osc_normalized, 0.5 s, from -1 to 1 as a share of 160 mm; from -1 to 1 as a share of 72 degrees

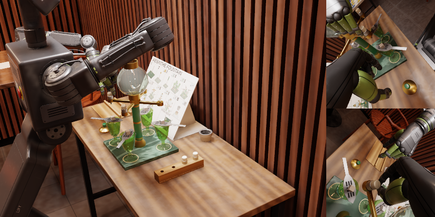R 300 122 253, 21 0 -98, 2 100 1, 0, tips 10 44 120, 17 54 123, 7 45 63, -10 43 56, -22 42 51. L 299 278 214, 0 0 -100, 0 100 0, 30, tips 15 -16 125, 15 -78 126, 7 -44 74, -10 -40 66, -21 -39 60. Base. Camera -187 -1270 858, 42 80 -43, 87 -49 -7

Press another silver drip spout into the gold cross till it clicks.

[-0.002, -0.002, 0.036, -0.005, 0.000, 0.003, 1.00, -0.006, 0.004, 0.002, 0.003, -0.010, -0.004, 0.000, 0.000, 0.000, 0.000, 0.000, 0.000, 0.000, 0.000, 0.000, 0.000, 0.000, 0.000, 0.000, 0.000, 0.000, 0.38, 0.000, 0.000, 0.000, 0.000, 0.000, 0.000, 0.000, 0.000, 0.000, 0.000, 0.000, 0.000, 0.000, 0.000, 0.000, 0.000, 0.000, 0.000]
